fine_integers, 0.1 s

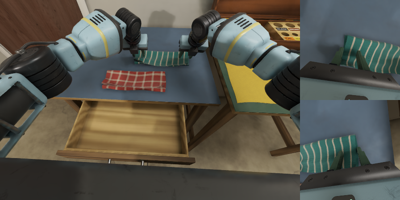R 748 -147 811, 40 8 -91, 4 -100 -7, 43. L 750 90 811, 40 -7 -91, -2 -100 7, 40. Base. Head 3 57. Camera 205 3 1229, 54 3 -84, 5 -100 0
74847,-14708,81095,-29999,-374,-6297,4289,74987,8972,81057,30068,-75,6319,3981,0,0,0,515,9990

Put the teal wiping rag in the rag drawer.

75093,-14679,80795,-30014,-373,-6338,4289,75204,8965,80746,29994,-52,6414,3981,-7,-6,0,515,9985
